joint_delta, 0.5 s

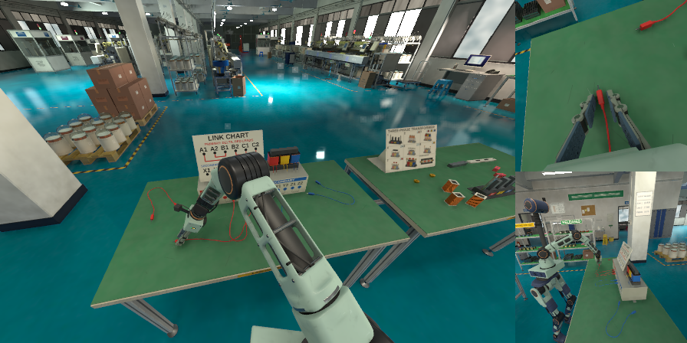R joints -36 63 9 82 52 32 -110, 408 536 25, -16 56 -82, 96 26 -1, 28. Torso joints 402. Base. Camera 6 142 752, 79 7 -61, 9 -100 0

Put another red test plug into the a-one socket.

R498504499498499498502491 B500500500
